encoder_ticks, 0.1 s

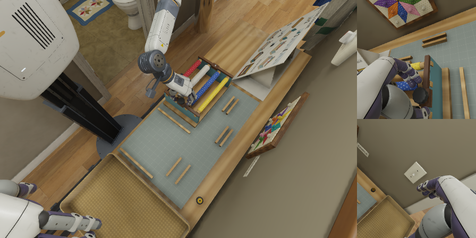R joints 102 63 -67 129 -98 97 -117, 445 -231 520, 0 0 -100, 100 0 0, 96, tips 15 -12 123, 21 106 124, 4 106 125, -13 107 122, -28 104 102. L joints 56 51 -95 124 17 -81 101, 441 184 140, 0 -1 -100, -97 -25 1, 43, tips 15 -18 125, 24 -76 125, 7 -76 126, -10 -40 66, -21 -39 59. Torso joints 905. Base. Camera 593 -128 802, -18 32 -93, 90 44 -2
3205,2766,1290,3518,928,3156,719,96,15,-12,123,21,106,124,4,106,125,-13,107,122,-28,104,102,2688,2626,966,3464,2240,1123,3192,43,15,-18,125,24,-76,125,7,-76,126,-10,-40,66,-21,-39,59,905,0,0,2048

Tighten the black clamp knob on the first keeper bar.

3206,2766,1290,3518,929,3157,719,96,15,-12,123,21,106,124,4,106,125,-13,107,122,-28,104,102,2634,2512,1054,3403,2304,858,3422,43,15,-18,125,24,-76,125,7,-76,126,-10,-40,66,-21,-39,59,904,0,0,2048
